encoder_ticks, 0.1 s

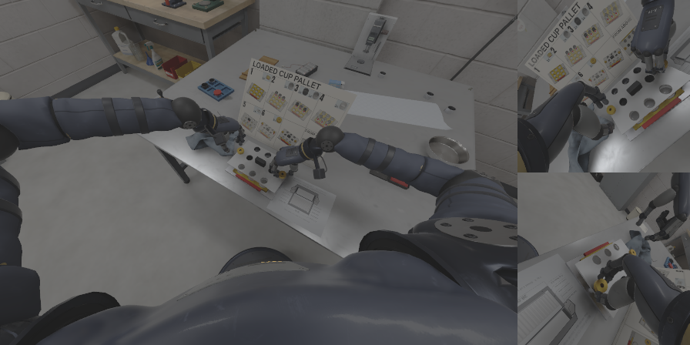R joints 34 58 -54 118 72 -55 -21, 420 -165 802, 0 0 -100, 38 93 0, 22, tips 14 28 124, 24 65 125, 6 65 125, -10 40 60, -21 40 55. L joints 94 29 -110 101 74 -36 26, 525 -1 879, 0 0 -100, -56 83 0, 37, tips 15 -21 124, 24 -73 126, 6 -73 125, -10 -40 66, -21 -39 60. Torso joints 661. Base. Camera 116 -14 1356, 51 -10 -86, -19 -98 0
2433,2703,1434,3385,2868,1425,1807,22,14,28,124,24,65,125,6,65,125,-10,40,60,-21,40,55,3116,2375,792,3198,2887,1639,2338,37,15,-21,124,24,-73,126,6,-73,125,-10,-40,66,-21,-39,60,661,0,0,2048

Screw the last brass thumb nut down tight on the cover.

2362,2701,1467,3469,2600,1415,2192,7,17,44,120,22,59,123,6,58,123,-10,40,58,-21,40,53,3116,2376,792,3198,2887,1639,2338,37,15,-21,124,24,-73,126,6,-73,125,-10,-40,65,-21,-39,60,661,0,0,2048
